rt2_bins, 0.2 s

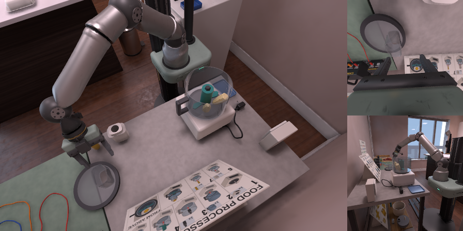R 450 -538 155, 46 2 -89, -2 100 1, 80. Base. Camera 735 -347 747, -45 19 -87, 48 88 -6

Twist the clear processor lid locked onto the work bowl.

0 131 108 114 127 128 132 69 128 128 128
